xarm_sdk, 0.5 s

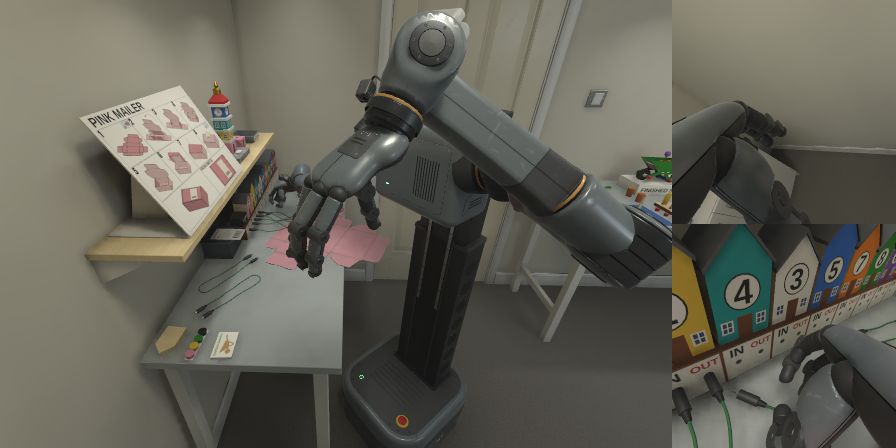R 164 -741 36, 46 2 -89, -9 -99 -7, 11, tips 17 27 108, 26 66 109, 6 44 75, -13 40 67. L 556 240 524, 0 0 -100, -100 0 0, 96, tips 17 13 122, 29 -106 123, 6 -107 125, -18 -107 121. Base. Camera 769 509 743, -53 -68 -51, -79 61 0
right.set_servo_cartesian([164.1, -740.8, 36.4, -175.6, -27.4, -7.5])
right.set_gripper_position(100)
right.move_thumb(17.1, 27.0, 107.7)
right.move_index(25.7, 66.0, 109.3)
right.move_middle(5.6, 43.5, 74.9)
right.move_ring(-13.1, 40.1, 66.9)
left.set_servo_cartesian([556.5, 240.3, 523.7, -180.0, 0.0, -90.0])
left.set_gripper_position(850)
left.move_thumb(16.9, 12.6, 122.0)
left.move_index(29.1, -106.0, 123.5)
left.move_middle(5.6, -106.9, 124.6)
left.move_ring(-18.0, -107.0, 121.0)
base.move(0.0, 0.0, 0.0)

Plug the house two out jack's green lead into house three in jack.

right.set_servo_cartesian([193.1, -743.9, 5.8, -175.5, -27.4, -7.0])
right.set_gripper_position(97)
right.move_thumb(17.0, 27.3, 107.7)
right.move_index(25.7, 66.5, 109.3)
right.move_middle(5.6, 43.6, 75.1)
right.move_ring(-13.1, 40.1, 67.0)
left.set_servo_cartesian([556.9, 240.1, 523.5, -180.0, 0.1, -90.0])
